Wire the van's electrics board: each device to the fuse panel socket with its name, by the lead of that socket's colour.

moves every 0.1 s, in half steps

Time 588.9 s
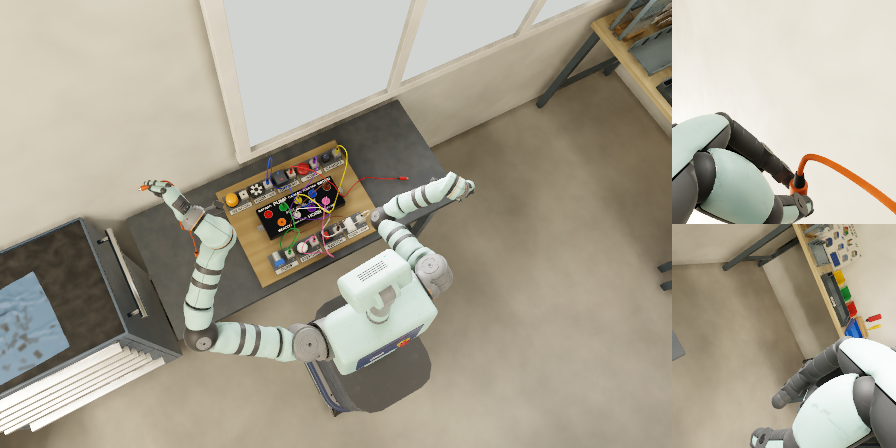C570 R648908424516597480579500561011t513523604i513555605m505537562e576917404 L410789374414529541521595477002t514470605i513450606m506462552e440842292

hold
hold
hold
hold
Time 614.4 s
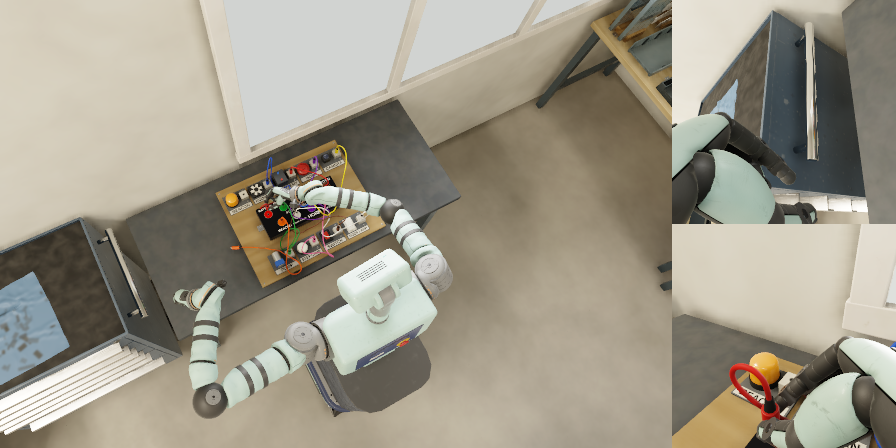C570 R472937422445570455436499577001t512530604i513549605m506538552e585914410 L413909323491597476593500463010t513477604i513444605m505464562e448853251

Rt502510497i502490497
hold
hold
R504508498
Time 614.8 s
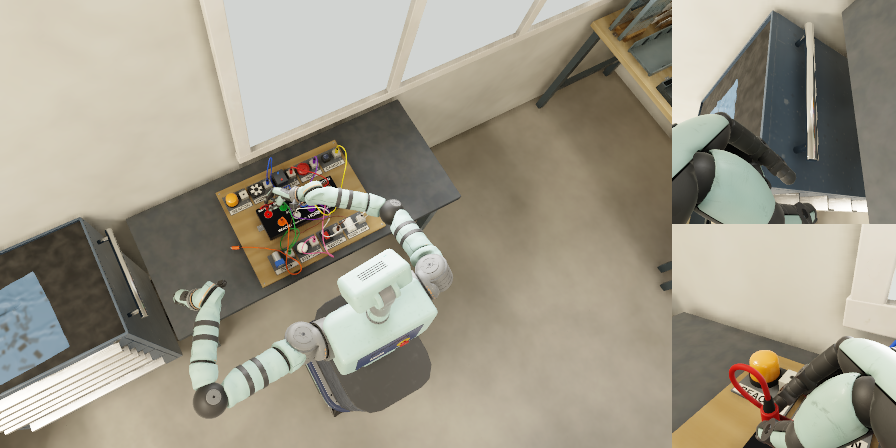C570 R472938422445570455436500577002t512529604i514550605m506538552e584914410 L413909323491597476593500463010t513477604i513444605m505464562e448853251

R504522498499500501500
R503530497496500504500
R503534497
R504526498
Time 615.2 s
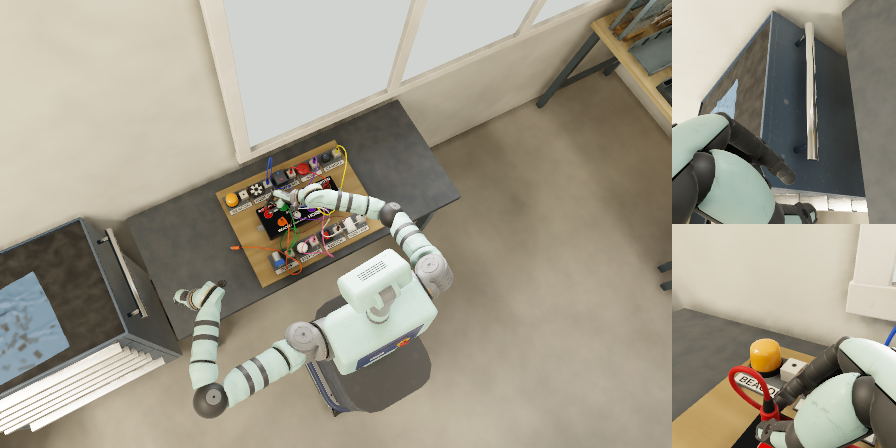C570 R472945421444569454436500577002t512529604i514550605m506538552e585917408 L413908323491597476593500463010t513477604i513444605m505464562e448854251

R503518497499500501500
R501510499
R503506500
R504506498
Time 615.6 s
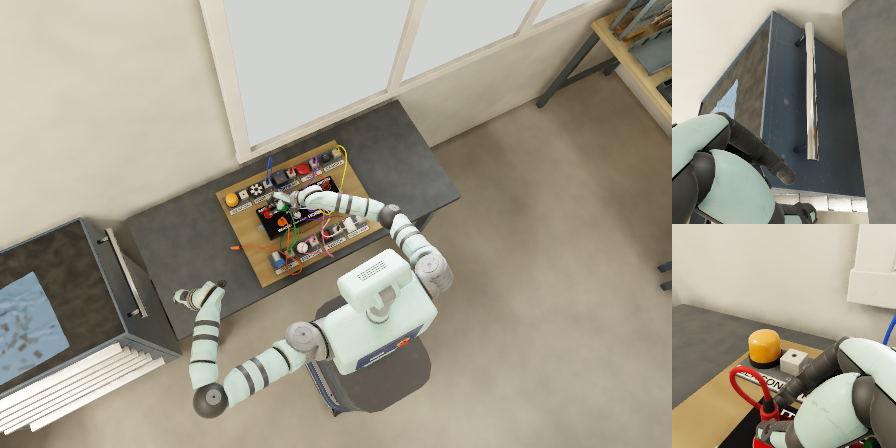C570 R472948421444568453436500577002t512529604i514550605m506538552e584919407 L413908323491597476593500463010t513477604i513444605m505464562e448853251

R503506497
R501504499
Rt501513496i501487496
Rt501515494i502485494
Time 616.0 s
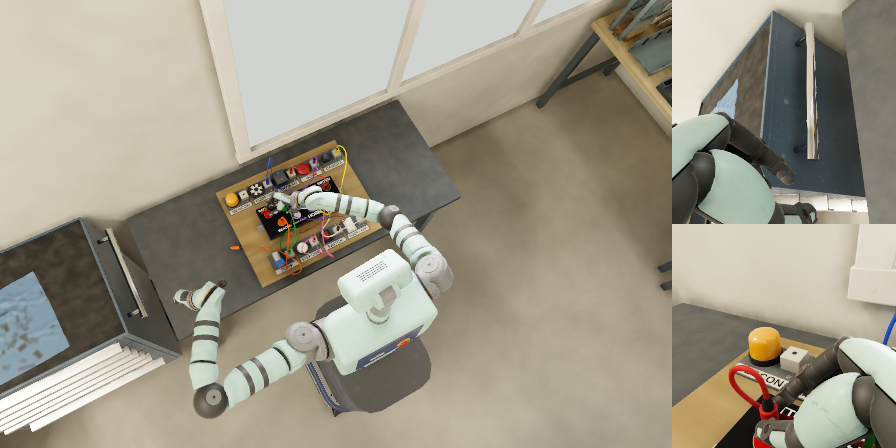C570 R472949421443568453436500577002t513529604i513550605m506538552e584919406 L413908323490597476593500463010t513477604i513444605m505464562e448853251

Rt502518494i503483493
Rt502520492i504481491
Rt503523490i504478489
R504502498t502523490i504478490
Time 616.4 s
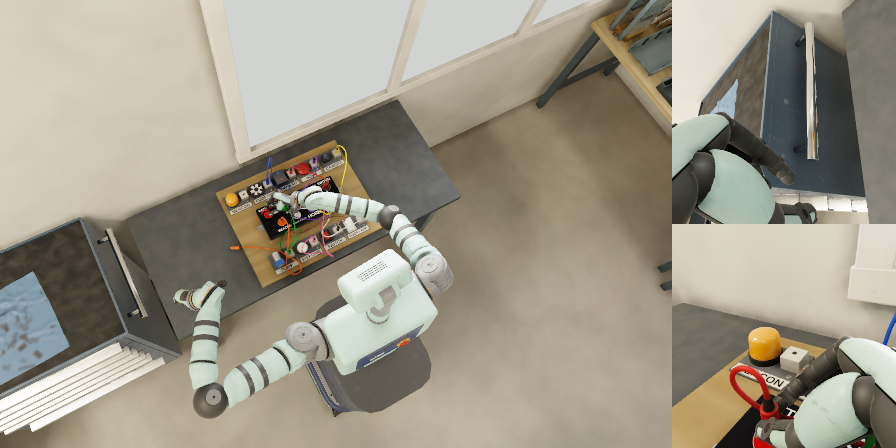C570 R472949421443568453436500577001t513530604i513549605m506538552e584919406 L413908323491597476593500463010t513477604i513444605m505464562e448854251

R504504498
R504506498
R504508498
R506510500
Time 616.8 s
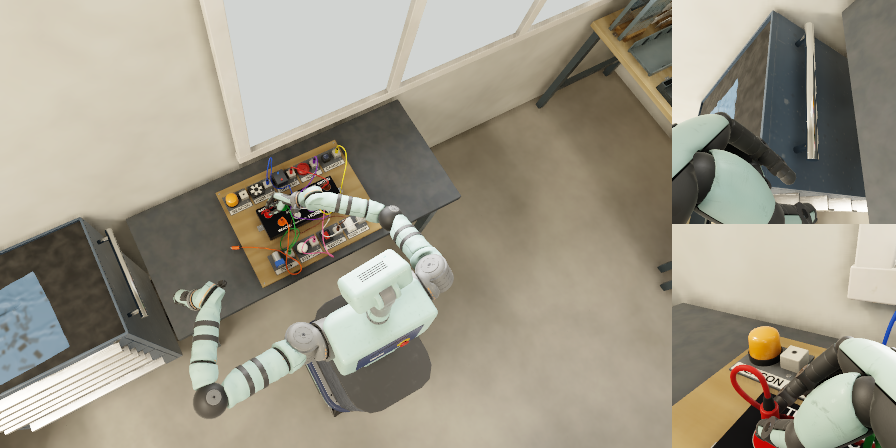C570 R472949421443568453436500577001t513530604i513549605m506538552e584920406 L413908323490597476593500463010t513477604i513444605m505464562e448853251

R504512498
R504514498
R504514498
R504514498
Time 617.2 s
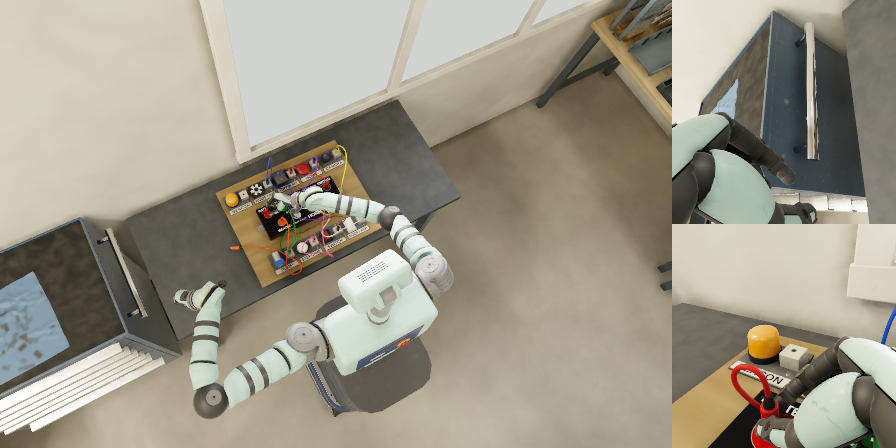C570 R473950421443567453436499577000t514530604i513549605m506538552e584920406 L413908323490597476593500463010t513477604i513444605m505464562e448854251

R504516498
hold
hold
hold
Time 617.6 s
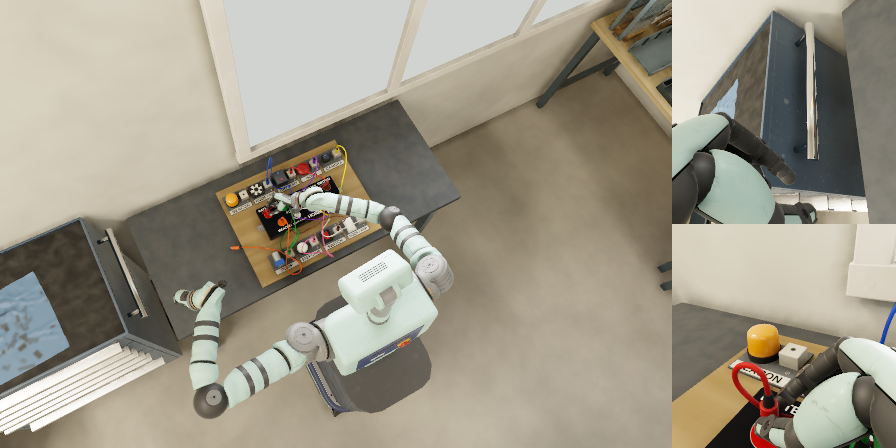C570 R473951421443567453436499577000t515531604i513550605m506538552e585920406 L413908323490597476593500463010t513477604i513444605m505464562e448854251

R501508496509500487500
R498504496520500475500
R497502494523500472500
R497500494523500472500
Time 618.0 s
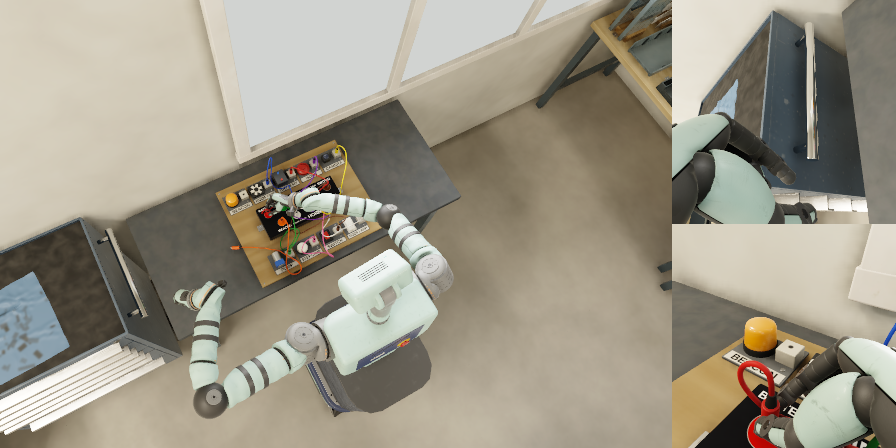C570 R472950421452579462436499577000t515531604i513550605m506538552e581916407 L413908323490597476593500463010t513477604i513444605m505464562e448854251

R497500494523500472500e469466502
R498500496523500472500
R500500497523500472500
R500500497521500473500
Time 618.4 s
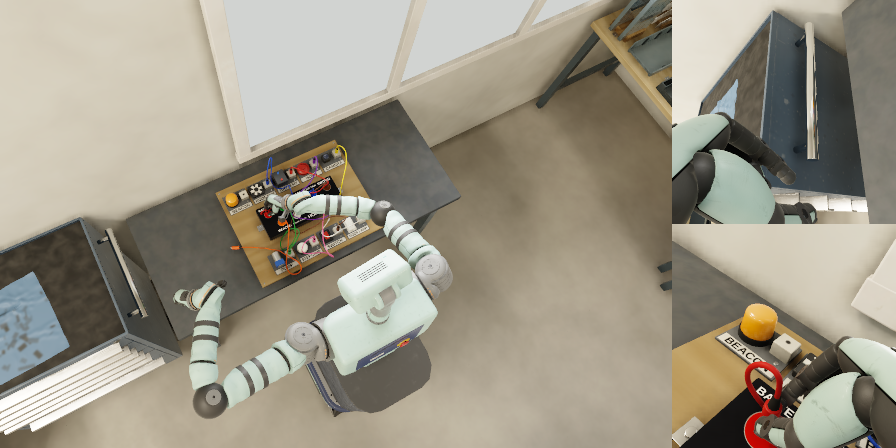C570 R472950421470592476436499577000t515531604i513550605m506538552e575910407 L413908323490597476593500463010t513477604i513444605m505464562e448854251

R503504497513502482500
R504508498
R506512500
R506516500
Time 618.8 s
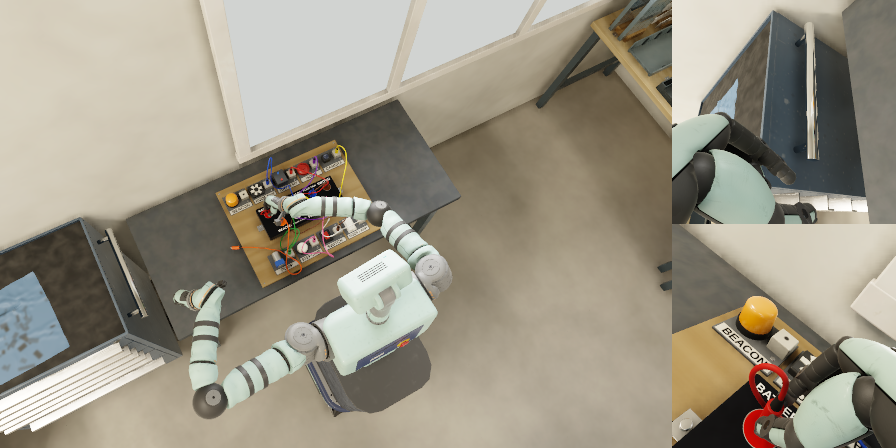C570 R472950421476595481437499577000t515531604i513550605m506538552e572908406 L413908323490597476593500463010t513477604i513444605m505464562e448854251

R504520501
R504522501
R506524500
R506526500
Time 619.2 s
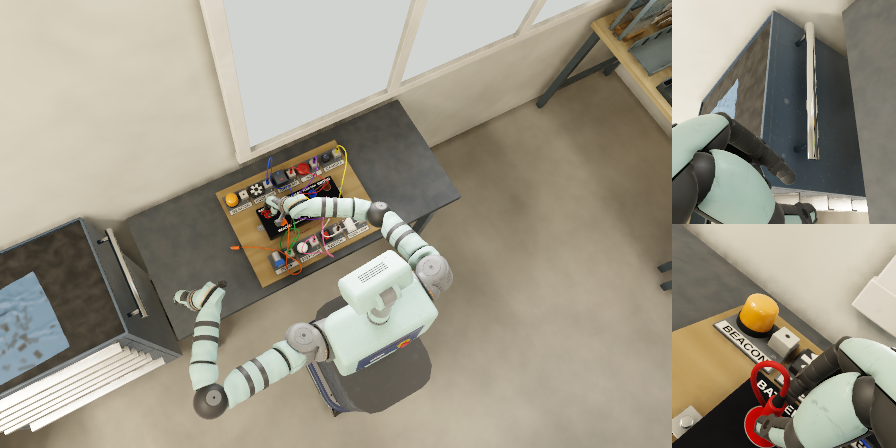C570 R472952421476595481437499577000t515531604i513550605m506538552e572908406 L413908323490597476593500463010t513477604i513444605m505464562e448854251

R504522501
R506520500
hold
hold
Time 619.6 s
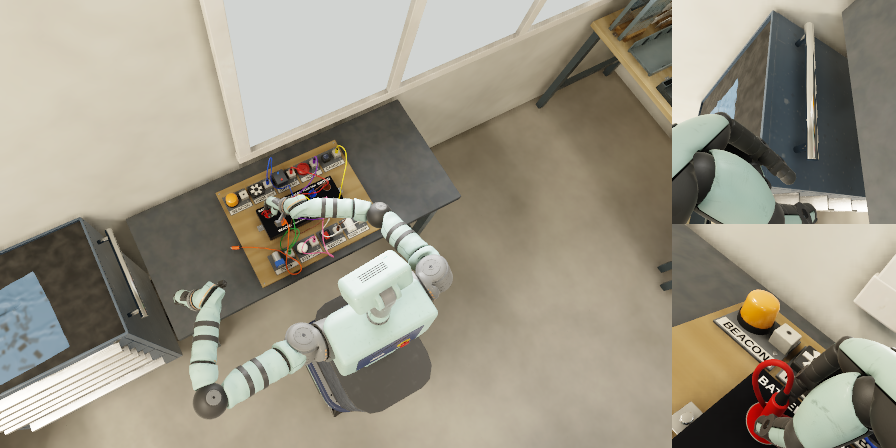C570 R472953421476595482437499577000t515531604i513550605m506538552e572909406 L413908323490597476593500463010t513477604i513444605m505464562e448854251

hold
R504510501t500519492i504480491m500500501
R503504503t499509497i502489496m500500502
R503500503t498497500i500501499m500499506
R501498501t498493500i500506500m499499508
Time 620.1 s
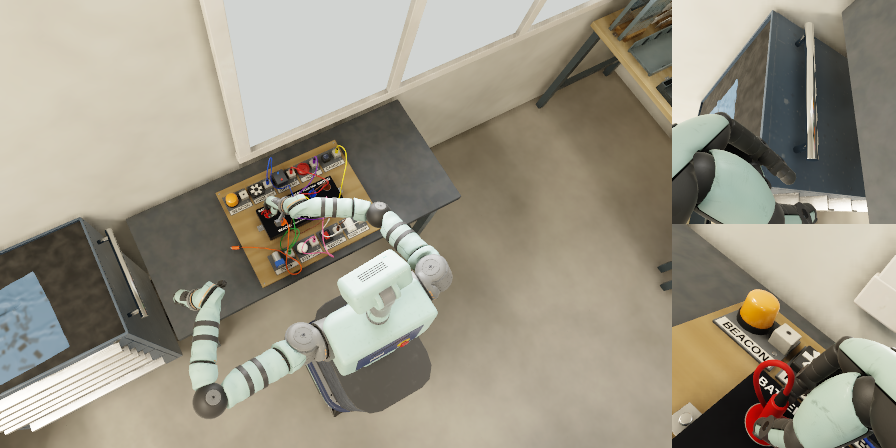C570 R472953421477595481437500577002t515529604i513550605m506537555e572909406 L413909323491597476593500463010t513477604i513444605m505464562e448854251

Rt497493500i499506500
R503496500i499506501m500500504
R504492498t499498500i499505501
R503488500t500500501
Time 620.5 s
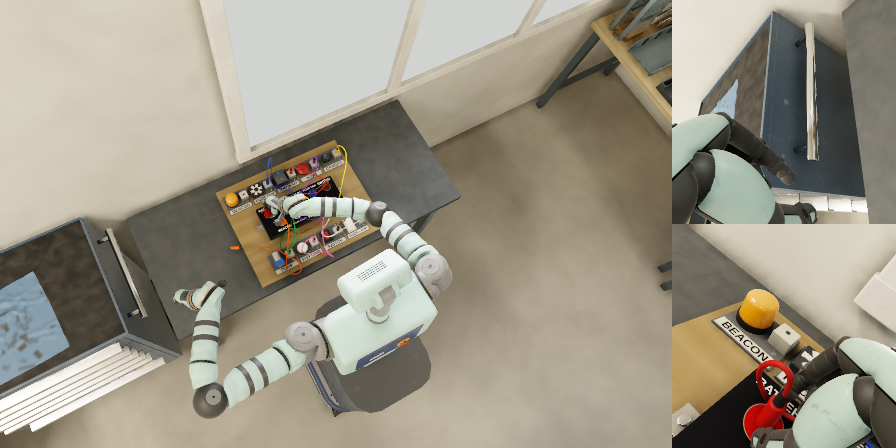C570 R472952421477596481437500577011t512523604i513556605m505536561e572909406 L413908323490597476593500463010t513477604i513444605m505464562e448854251

R500486500t500501500m500500501
R500484500
R501486499499500499500i500499500
R503488497i500498500
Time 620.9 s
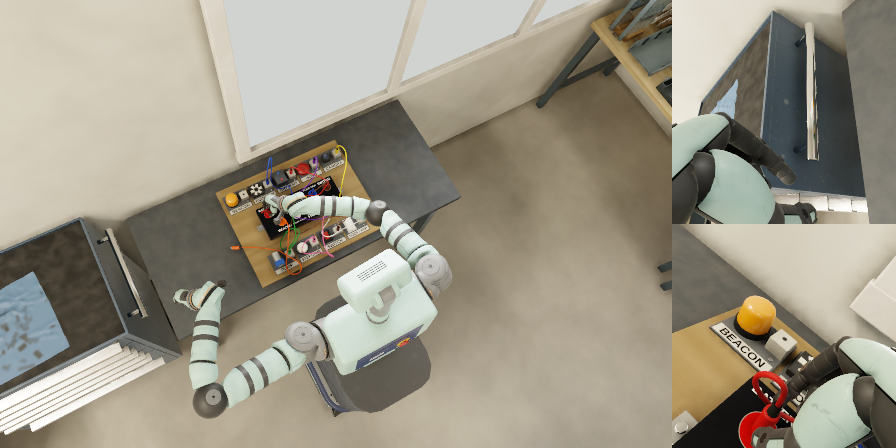C570 R471950421478596481437501577011t513524604i512557606m506536562e571907406 L413908323491597476593500463010t513477604i513444605m505464562e448853251

hold
R503494500
hold
hold
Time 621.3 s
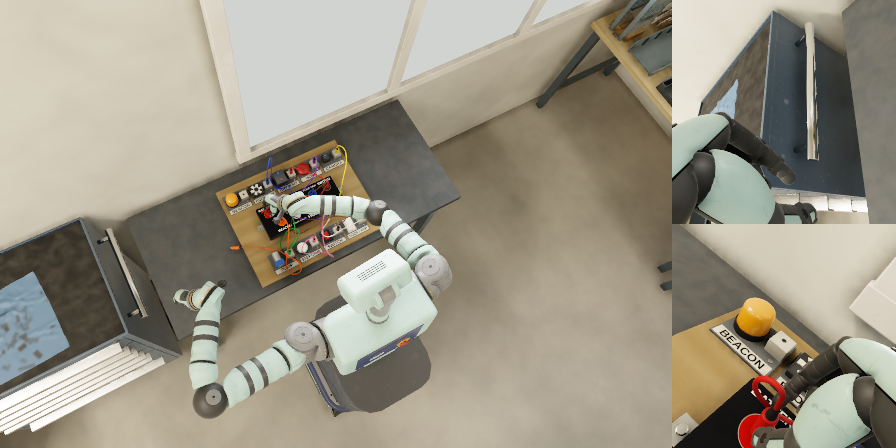C570 R471949421478596481437501577010t513524604i513556606m506536562e571907406 L413908323490597476593500463010t513477604i513444605m505464562e448853251

R503500497
R504500496
hold
R504500498
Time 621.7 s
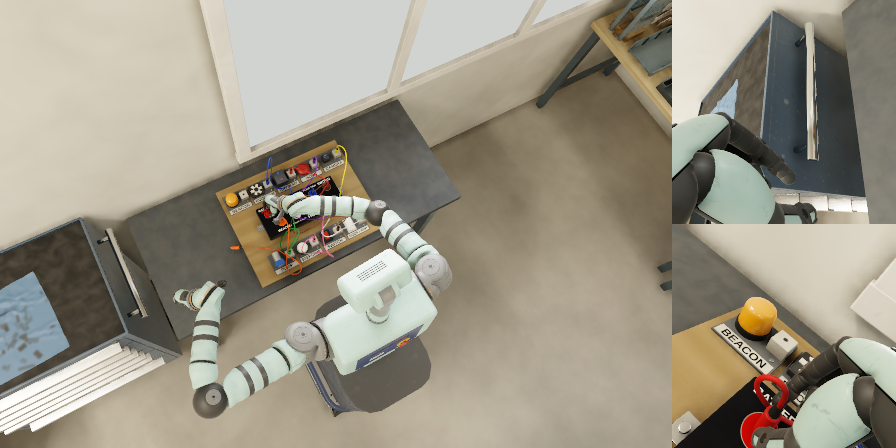C570 R471949421478596481437501577010t513524604i513555606m506536562e571907406 L413908323491597476593500463010t513477604i513444605m505464562e448853251

hold
hold
hold
Rt500504500i500494500
R501496499
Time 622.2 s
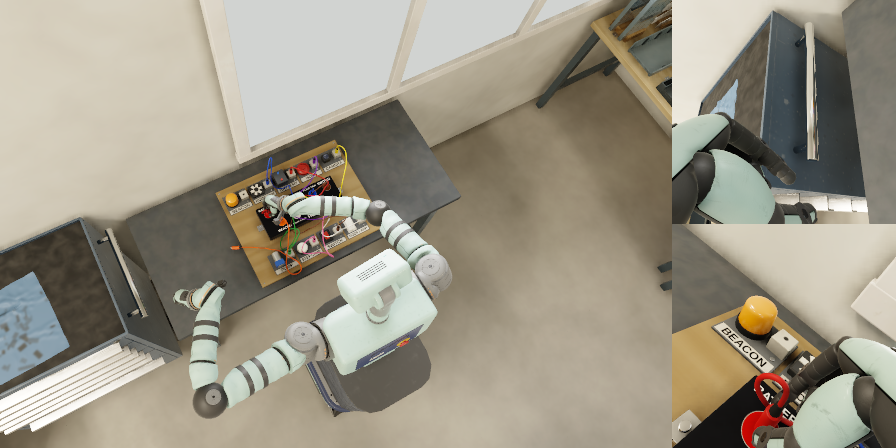C570 R471950421478596481437501577007t513525604i513553606m506536562e571907406 L413908323491597476593500463010t513477604i513444605m505464562e448853251

Rt500504500i501493499
R504496498t500504500i501492499
Rt500499500i501492499
Rt500502500i501495499
